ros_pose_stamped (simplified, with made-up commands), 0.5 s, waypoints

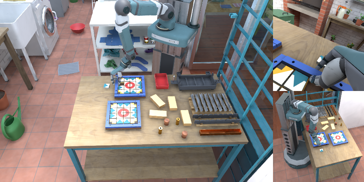R 448 -178 40, 33 22 -92, 54 -84 -1, 8, tips 15 30 124, 15 62 125, 7 44 67. Base. Camera 1339 546 1067, -61 -37 -70, -52 85 0
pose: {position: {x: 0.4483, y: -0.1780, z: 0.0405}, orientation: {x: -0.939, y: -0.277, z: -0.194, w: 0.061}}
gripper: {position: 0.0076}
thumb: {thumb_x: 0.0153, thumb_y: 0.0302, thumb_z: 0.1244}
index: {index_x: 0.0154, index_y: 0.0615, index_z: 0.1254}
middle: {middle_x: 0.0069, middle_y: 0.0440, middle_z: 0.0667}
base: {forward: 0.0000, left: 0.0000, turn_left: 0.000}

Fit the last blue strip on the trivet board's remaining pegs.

pose: {position: {x: 0.4474, y: -0.1788, z: 0.0337}, orientation: {x: -0.939, y: -0.277, z: -0.194, w: 0.061}}
gripper: {position: 0.0000}
thumb: {thumb_x: 0.0154, thumb_y: 0.0332, thumb_z: 0.1239}
index: {index_x: 0.0155, index_y: 0.0581, index_z: 0.1247}
middle: {middle_x: 0.0068, middle_y: 0.0440, middle_z: 0.0670}
base: {forward: 0.0001, left: 0.0000, turn_left: 0.000}
